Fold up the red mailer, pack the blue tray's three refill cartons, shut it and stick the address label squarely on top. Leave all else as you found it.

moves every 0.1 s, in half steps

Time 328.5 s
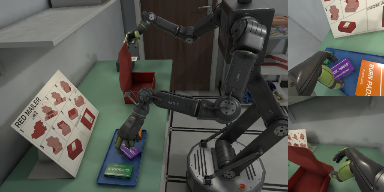C532 R470618589491571430401500513032t515523624i524570626m506570625r490540566l479539559e566618625 L469662421500600501574499567071t515496625i524411625m507410626r490460566l478461559e562622416

L501524502500500500500
L504518502
hold
L503500500
hold
hold
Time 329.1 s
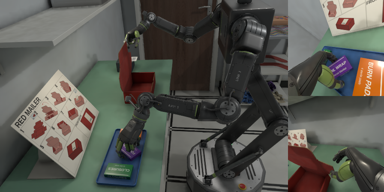C532 R470618589491571430401500513032t515523624i524570626m506570625r490540566l479539559e566618625 L469667421500600501574499567071t515496625i524411625m507410626r490460566l478461559e563624417

Lt500489500i500513500m500512500
hold
Lt500490500i500508500m500512500
Lt500502500i500494500m500502500
Lt500497500i499502500m500501499r500500499
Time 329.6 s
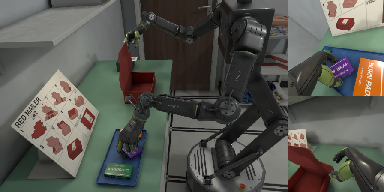C532 R470618589491571430401500513032t515523624i524570626m506570625r490540566l479539559e566618625 L469667421500600501574500567053t515488625i524420625m507420626r490460566l478461559e563624417

Lt500492499i499506500m500503499r500500497l501500498
Lt500488499i499509500m499505499
Li500506499m499506499r500500497l501499497
Lt501488499i500507499m500508499r500500497
Lr500500497l500500498
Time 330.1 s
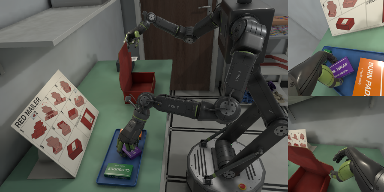C532 R470618589491571430401500513032t515523624i524570626m506570625r490540566l479539559e566618625 L469667421500600501574499567051t515487625i524421625m506420625r490460563l479460556e563624417

Lm500507499r500500497l500500498
Lr500500497l500500498
hold
L501470502r500499497l500499498
L501424502
